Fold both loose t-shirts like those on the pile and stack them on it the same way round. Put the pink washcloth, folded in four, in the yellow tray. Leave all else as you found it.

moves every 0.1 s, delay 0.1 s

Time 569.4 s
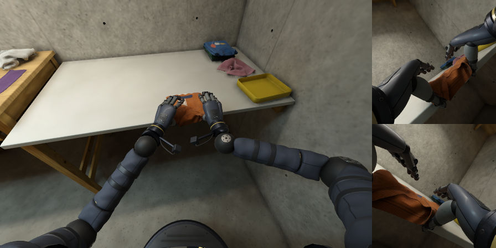C548 R518610374483557580488418556094t515492624i521601626m504602625r488601621l472598606e603593289 L491610367534558575476582448095t515508624i521400626m504397626r487398622l472399604e421628260 E500549

R501501499t500505500i500500499m500495500r500494500l500497501 L499501498t500495500i500500499m500504500r500505500l500499500
R500501499t500506500m500495500r500494500l500497501 L499501498t500496500m500504500r500505500l500501500
R500501498t500506500m500495500r500494500l500490502 L499501499i500496498m500504500r500505500l500502501
R500501498t500505500i500507498m500495500r500494500 L499501499t500496500i500492498m500505500r500505500l500505502
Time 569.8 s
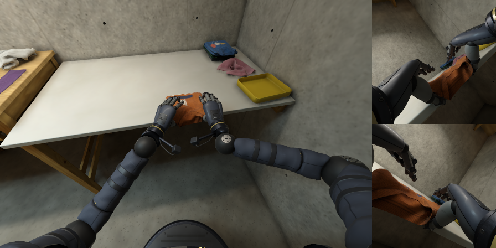C548 R518610374483557580488418556081t515499624i521595627m504595625r488593621l472592608e603592289 L491610367534558575476582448083t516502625i521405627m504403626r487405622l472402606e421628259 E500549

R501501498t500505500i500508498m500495500r500494500 L499501499i500491498m500505500r500505500l500505502
Rt500505500m500495500r500494500l500496500 L499500499t499496500m500505500r500505500l500505502
R500500498t500505500m500495500r500495500l500496500 L499500498t499496500m500505500r500505500l500506501
R500501498t500505500m500495500r500495500 L499501498t500496500m500505500r500505500
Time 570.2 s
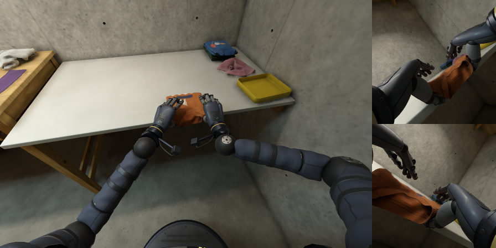C548 R518610373483557580488418556075t515505624i521602625m504589625r488586621l472582610e603593289 L490610366534558575476582448079t515498625i521399626m504409626r487411622l473410609e421628258 E500549

Rt500505500i500501500m500495500r500495500l500496500 Lt500496500m500505500r500505500
R500501499t500505500m500495500r500495500 L499501499t500496500m500505500r500505500l499499499
R500501498t500505500m500495500r500495500l500496500 Lt500496500m500505500r500505500l499497498
Rt500504500m500495500r500495500l500496500 L499501498m500505500r500505500l499497498
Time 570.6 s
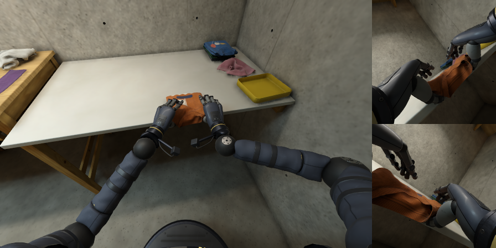C548 R518611372483557580488418556067t515511624i521603625m504583625r488579621l472577610e603593288 L490611366534558574476582448072t515493625i521398626m504415626r487417622l474417611e420629257 E500549

R500500498t500504500m500495500r500495500l500496500 Lt500496500m500505500r500505500l499493498
R500501498t500504500m500495500r500495500l500496500 L499500499m500505500r500505500l499492498
Rt500504500m500495500r500495500l500496500 L499500499t500496500m500505500r500505500
R501501499m500495500r500496500l500495500 L499501498t500496500m500505500r500505500
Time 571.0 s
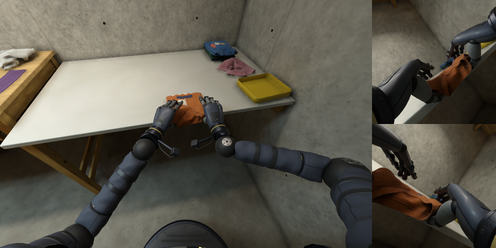C548 R518611371483557580488418556059t515515624i521602625m504576625r488573621l472572610e603593288 L489611365534558575476582448065t515490625i521398626m504422626r487423622l473412610e420629257 E500549

Rt500503500m500495500r500496500l500495500 Lt500496500m500506500r500505500
R500501498t500503500m500495500r500496500l500495500 L499501499t500496500m500506500r500505500
R500501498t500504500m500495500r500496500l500494500 L499501499t500496500m500506500r500505500
Rt500504500m500495500r500496500l500494500 L499501498m500506500r500505500
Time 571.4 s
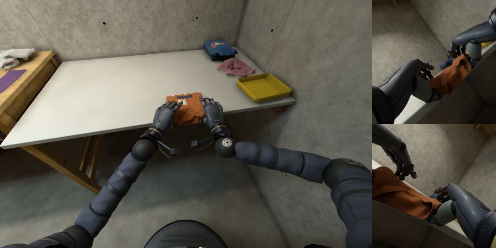C548 R518612371483557580488418556052t515519624i521602625m504570625r488568621l472566610e604594288 L489611365534558575476582448057t515485625i521398626m504429626r488430622l473410609e420629256 E500549

R501500499t500504500m500495500r500496500l500494500 L499501498t500497500m500506500r500505500
R501501498t500504500m500495500r500496500l500494500 L499501499t500497500m500506500r500505500
Rt500504500m500495500r500496500l500494500 L499501499t500496500m500506500r500505500
R500501499t500504500m500495500r500496500l501494500 L499501499m500506500r500505500
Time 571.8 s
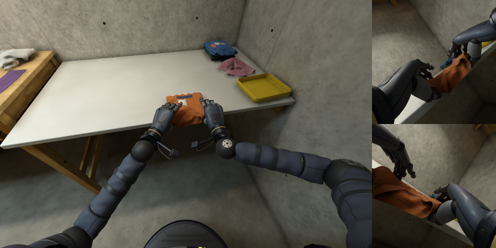C548 R519612370483557580488418556045t515523624i521602625m504564626r488563621l472558610e604594287 L489612364534557575476582448050t515482625i521398626m504436626r488436622l473410609e420629255 E500549

R500501498t500504500m500494500r500496500l501494500 L499501499t500496500m500506500r500505500
Rt500504500m500494500r500496500l500494500 L499501499t500496500m500506500r500505500
R501501498t500504500m500494500r500496500l500495499 L499501498t500496499m500506499r500505500
Rt500505500m500494500r500496500 Lt499495499m500506499r500505500
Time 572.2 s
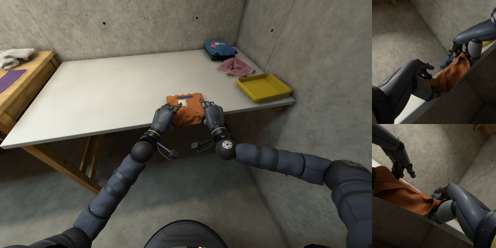C548 R519612370483557580488418556038t516527625i521602625m504558626r488558621l472551610e604594287 L488612363534558575476582448042t516477625i521398626m504443626r488442622l472410609e419629254 E500549

R500501499m500493499r500495500 L499500499t499496500m500506500r500506500
R500501499t499505500m500493499r500495500 L499501499m500505500r500506500
Rt499506500m500492499r500495500 Lt500497500m500506499r500506500
Rr500495500 Lt500496500m500506499r500506499
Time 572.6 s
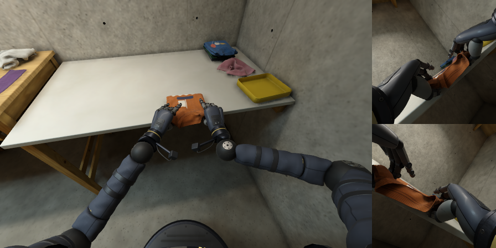C548 R519613369483557580488418556033t515530625i521602625m504553627r488552622l472549609e604594286 L488613363534557575476582448036t515474625i521398626m504448626r488448622l472410609e419629254 E500549

Rt500508499m500496498r500495500 Lt500495500
Rt501512497i500497501m501493497r499516500l498514502
Rt502526490i500488503m501489494r500521500l500523500 Lt500495499r500501500
Rt504536482i499481503m501484492l501520500 Lt500494499
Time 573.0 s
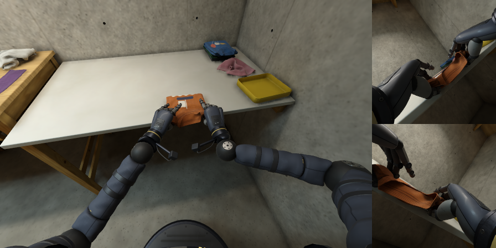C548 R519613369483557580488418556028t516534625i521601626m504553628r487557622l471556610e604594287 L488613363534557575476582448032t515472625i521398626m503450627r488453621l472410609e419629254 E500549

Rt504536481i499482503m501483491
Rt502529484i500489501
Rt499525486 Lt500495499
Rt498522487i500497500
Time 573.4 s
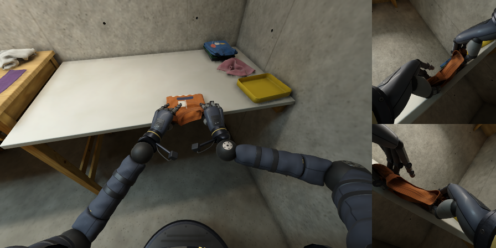C548 R519613369483557580488418556006t522549620i521581629m507557630r488570622l473571609e604594286 L488613363534557575476582448031t515470625i521398626m503450627r487453622l472410609e419629254 E500549

Rm498479489
Lt500499500r499493501
Rt498520488 Lt501484495i500506502m501508496r500477500l500501500
Rt497515491 Lt503471488i500515503m502512493
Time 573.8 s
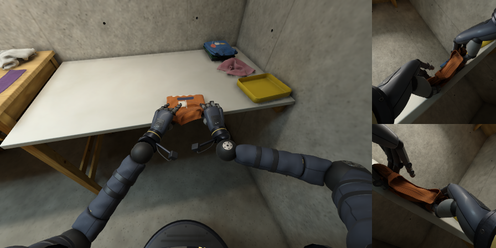C548 R519613369483557580488418556000t523557616i520582629m503550626r488570622l473571609e604594287 L488613363534557575476582448029t516468625i521400626m503450627r487445622l472410609e419629254 E500549

Ri500497500 Lt504464482i499519503m502514492l501502501
Rr500499500 Lm500516491l501503501
Lt500474486i500505500r500499500
R500498500i500496500 L500498500t498485492l500501500
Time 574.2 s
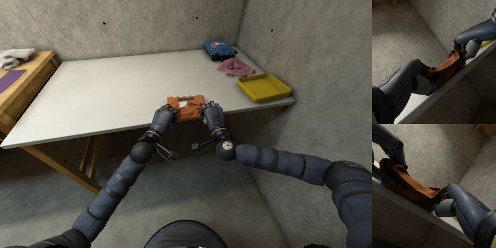C548 R519613369483557580488418556000t523558616i520583629m503547625r488569622l473571609e604594286 L488613363534557575476582448000t522448617i520421629m504447628r487430622l473413610e419629254 E500549

R500492500498500500500t496511493m502489494l500499500 L500493500499500500500i500499500
R500486502497500499500 L500487501497500501500e488493515
R499483503496500499500 L499483503496500502500r500501500l500501500e486490521
R499483505496500499500 L499482505496500502500t497487493i500501500
